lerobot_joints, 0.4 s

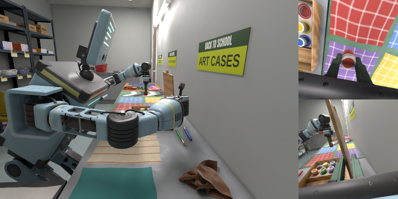R joints 122 21 -85 72 -7 40 -91, 618 86 207, -3 100 0, 100 2 8, 16. L joints 153 83 -95 97 97 -113 22, 430 529 154, 0 0 -100, -10 100 0, 34. Torso joints 275. Base. Camera 502 -790 398, -3 97 -23, 100 3 2
{"right_j1.pos": 121.9, "right_j2.pos": 20.8, "right_j3.pos": -85.3, "right_j4.pos": 72.1, "right_j5.pos": -6.5, "right_j6.pos": 40.3, "right_j7.pos": -90.9, "right_grip.pos": 15, "left_j1.pos": 153.3, "left_j2.pos": 82.7, "left_j3.pos": -94.9, "left_j4.pos": 97.4, "left_j5.pos": 96.9, "left_j6.pos": -112.5, "left_j7.pos": 21.6, "left_grip.pos": 31, "t1.pos": 275.2, "forward.pos": 0.0, "left.pos": 0.0, "turn_left.pos": 0.0}

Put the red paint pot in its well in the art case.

{"right_j1.pos": 125.5, "right_j2.pos": 16.4, "right_j3.pos": -90.5, "right_j4.pos": 62.2, "right_j5.pos": -1.0, "right_j6.pos": 43.6, "right_j7.pos": -80.6, "right_grip.pos": 15, "left_j1.pos": 153.4, "left_j2.pos": 82.6, "left_j3.pos": -94.8, "left_j4.pos": 97.3, "left_j5.pos": 97.0, "left_j6.pos": -112.7, "left_j7.pos": 21.6, "left_grip.pos": 28, "t1.pos": 274.1, "forward.pos": -0.2, "left.pos": 0.1, "turn_left.pos": 0.0}
